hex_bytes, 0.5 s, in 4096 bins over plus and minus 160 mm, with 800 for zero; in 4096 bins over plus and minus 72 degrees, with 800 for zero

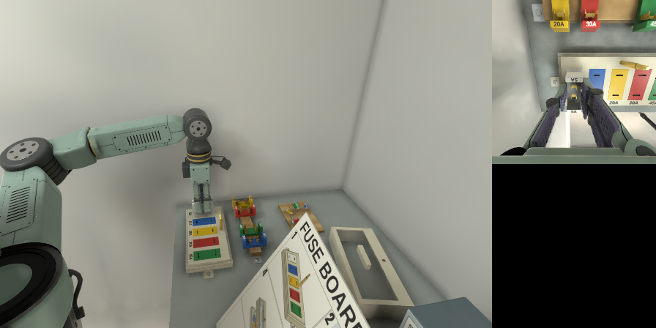R -120 467 639, 0 100 1, 19 1 -98, 23. Base. Camera 524, 1 46 89, 100 -2 0

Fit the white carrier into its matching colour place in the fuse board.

802804861800800800FF8800800800
